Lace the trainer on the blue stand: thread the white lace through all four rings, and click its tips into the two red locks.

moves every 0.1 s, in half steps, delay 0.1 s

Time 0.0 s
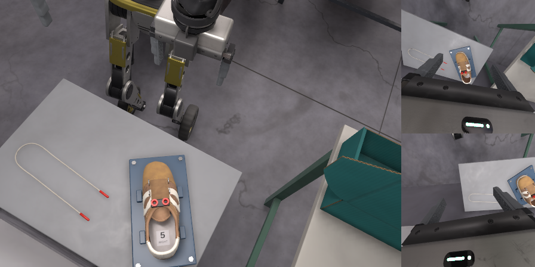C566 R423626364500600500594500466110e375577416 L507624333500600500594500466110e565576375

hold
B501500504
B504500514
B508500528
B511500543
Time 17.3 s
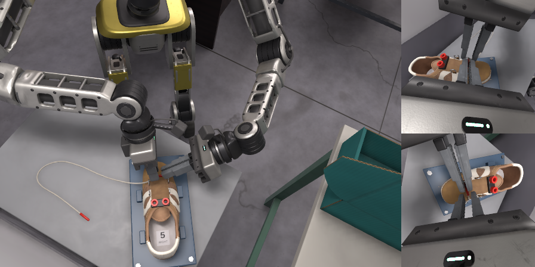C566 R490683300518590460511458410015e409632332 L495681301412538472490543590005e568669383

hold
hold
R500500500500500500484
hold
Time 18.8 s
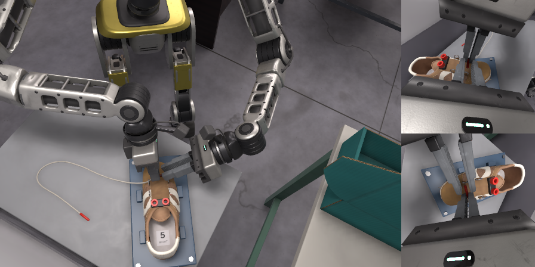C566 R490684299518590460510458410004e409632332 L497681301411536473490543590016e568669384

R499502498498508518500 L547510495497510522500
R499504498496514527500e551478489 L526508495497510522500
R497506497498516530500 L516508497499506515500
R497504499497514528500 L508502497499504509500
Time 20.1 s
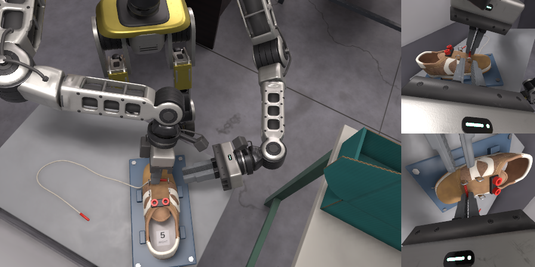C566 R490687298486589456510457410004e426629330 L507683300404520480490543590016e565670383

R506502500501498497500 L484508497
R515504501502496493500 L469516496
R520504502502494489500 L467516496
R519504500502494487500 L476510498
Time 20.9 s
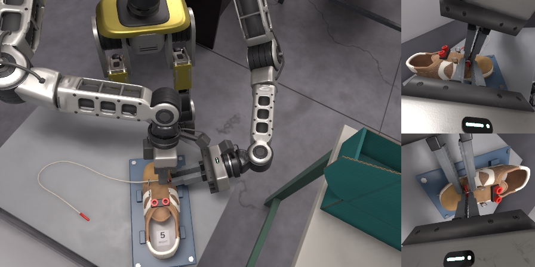C566 R495688298498590457510457410004e424631330 L500687299404520480490543590016e561671382

hold
L500500500500500500484
hold
hold
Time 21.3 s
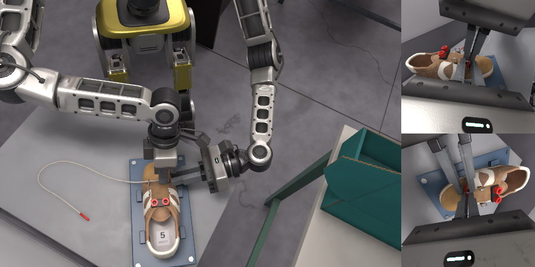C566 R495688298498590457510457410004e424631330 L499687299404520480490543590005e561671382

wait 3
R500500500502500499511
hold
R500500500500500500500
hold
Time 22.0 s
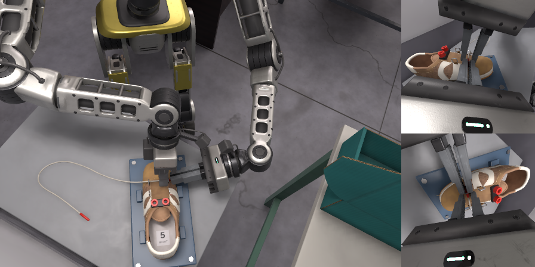C566 R495688298498591458510458410015e424631330 L500687299404520480490543590005e561671382

R501492504 L513500502
R502474512499498498500 L533502504e520492504
R517468518501498496500 L542496507501498496500
R535476516501496489500 L535482511502494489500
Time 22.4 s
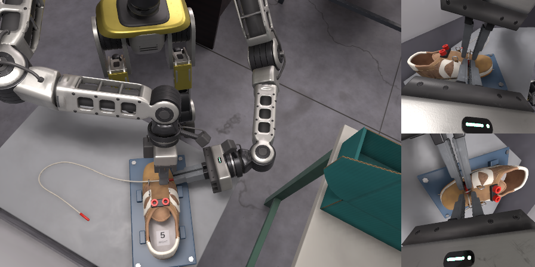C566 R495686299499590457511457410015e424629330 L503687299404520480490543590005e563671382

R544490511502494489500 L521476512502494487500
R537502502501494489500 L512482511501496489500
R524510496 L506490506500498494500
R511512494
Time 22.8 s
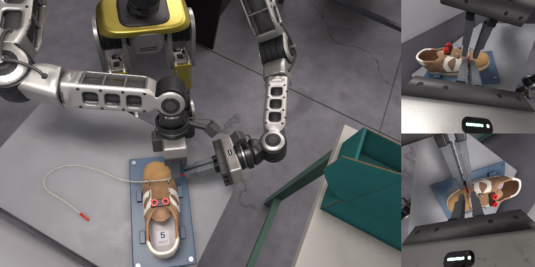C566 R503683301507591458511458410015e427629330 L508683302407528476490543590005e570669386

R503510497502500499500
hold
hold
hold
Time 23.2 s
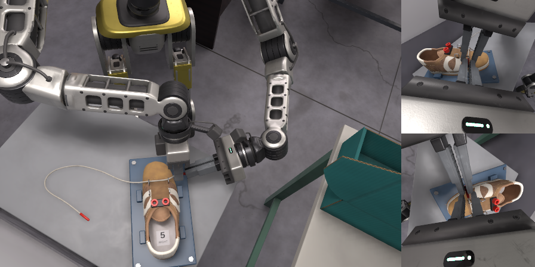C566 R504685301508591459510458410015e428630331 L508682302407529476490543590005e571669386

R500500500500500500484
hold
hold
hold
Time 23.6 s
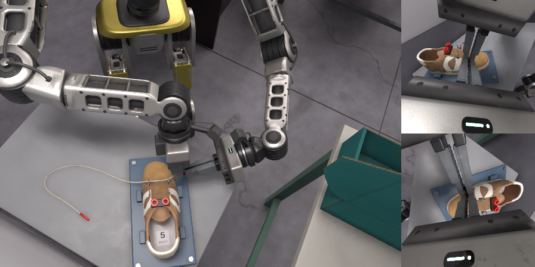C566 R504685301508591459510458410004e428630331 L508682302407529476490543590005e571669387

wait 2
L500498500500498500511
hold
L500500500500500500500
hold
L509500501
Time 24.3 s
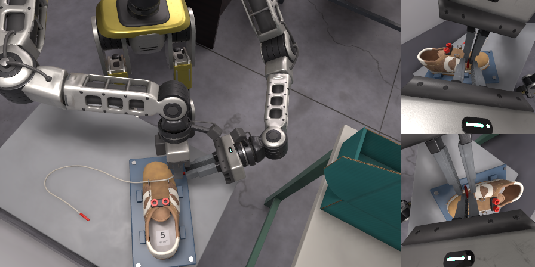C566 R504685301508591459510458410004e428630331 L508682302407529475489543590016e571669387

L524500502
R493476498500498494500 L530500502
R482438496501492483500 L524500502
R467412490502490480500 L511500502
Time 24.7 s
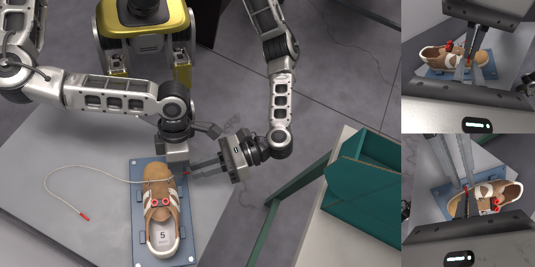C566 R503681300512590459510458410004e423628330 L513682302407529475489543590016e573668388

R454408490503492484500
R447412488502494489500
R442416486501496491500
R433426483501496491500
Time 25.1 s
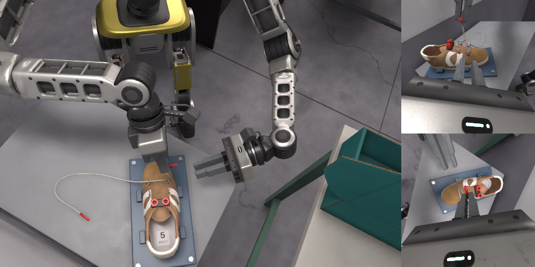C566 R495664298524589461511458410004e411623331 L514682303407529475489543590016e573668388

R421440480502498493500
R412464477501498496500
R406486473501498496500
R404510471 L495490497
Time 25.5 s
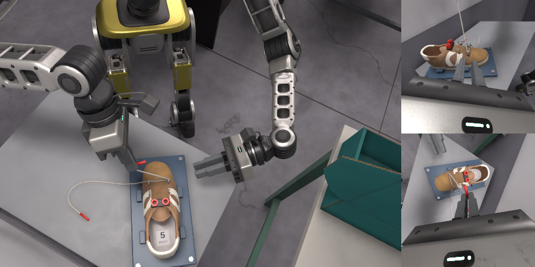C566 R478651294529588462510458410004e395619335 L514682303407529476490543590016e573668388

R405526469 L486474496501500497500
R409538469 L478468491501498496500
R412546471 L471474484501496491500
R439562474 L468486481501494489500
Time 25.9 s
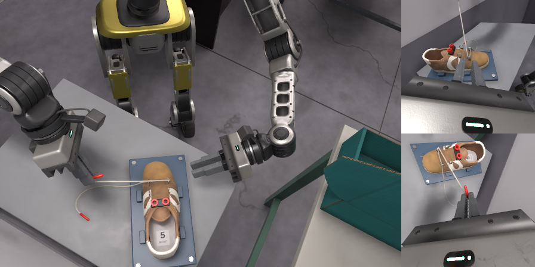C566 R456657287531588463510458410004e378624346 L510678301408531475490542590016e573666385

R482580483 L470494479500494487500
R523588492 L474500479501494489500
R553584501 L476500481501496489500
R568576507 L479502482501496491500
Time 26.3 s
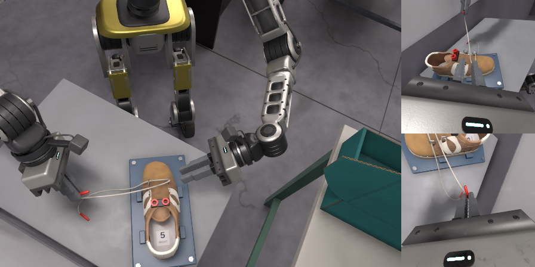C566 R453671284531588463510458410004e378629346 L505676297412538472490543590016e571665382

R570572508 L482502483501496491500
R568558508e547524476 L483500487501496491500
R567536511e547512476 L486500490502496493500
R561512511e544508479 L489500491501496496500
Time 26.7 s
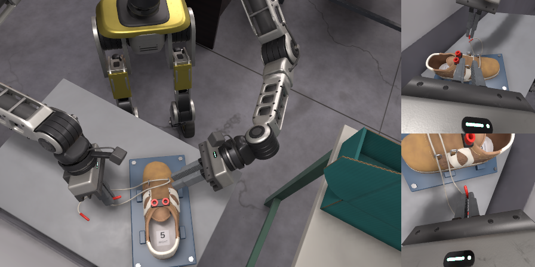C566 R467687285530588463510458410004e387636341 L500677294416545470490543590016e569662378

R550498510 L491502492501498496500
R536494507 L492500496
R523492505 L495498497499500498500
R511496502
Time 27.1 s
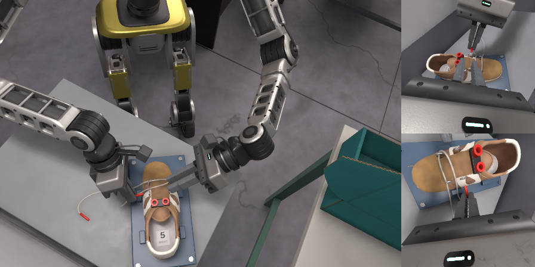C566 R478688288530588463510458410004e395637337 L498677292418547469490542590016e568661377

R505498503
hold
hold
R500500500
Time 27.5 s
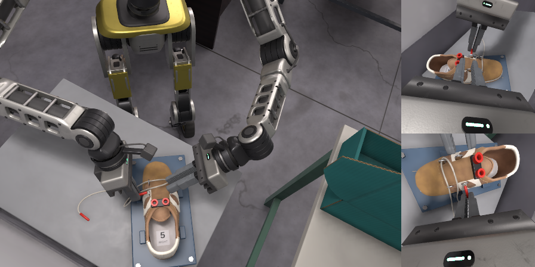C566 R480687288530588463510458410004e397637337 L498676292418547468490543590016e568661376

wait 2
R506498500 L476514498
R513496502499500498500 L454526495
R516496503 L452526495
R516496505 L467520496
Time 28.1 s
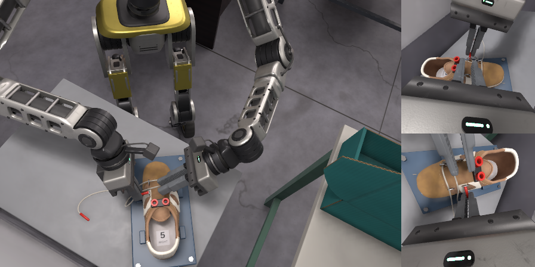C566 R481687288531587462510458410004e397637337 L492680291418547469490542590016e565662375

R516496503 L480516498
R511496502 L489512498
R506498500
hold
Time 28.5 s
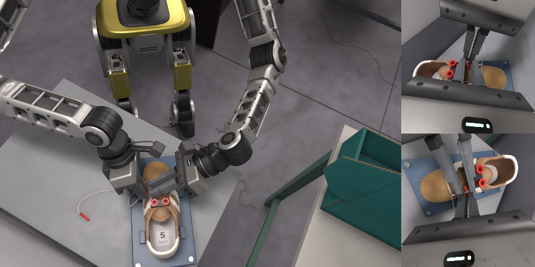C566 R484686289531587462510458410004e400637336 L488683291418547469490543590016e561664374

R500500500
L500500500500498500484
hold
hold
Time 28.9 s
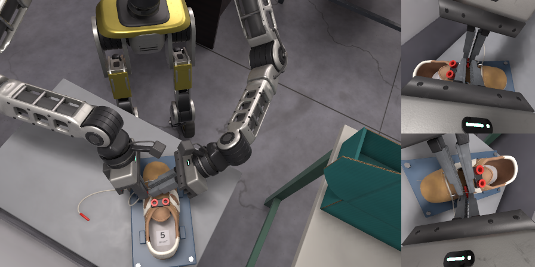C566 R484686289531587462510458410004e400637336 L488683291418547468489543590005e561664374

hold
hold
hold
R500500500500500500511
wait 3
